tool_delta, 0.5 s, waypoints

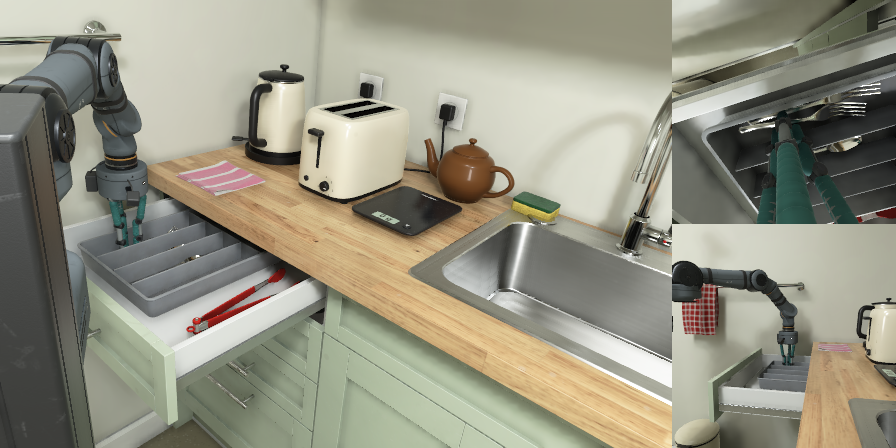R -411 623 1058, 0 100 0, 27 0 96, 20. Base. Camera 1407, 4 44 90, 100 -9 0

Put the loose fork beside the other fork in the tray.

R496495414500500500513 B500500500
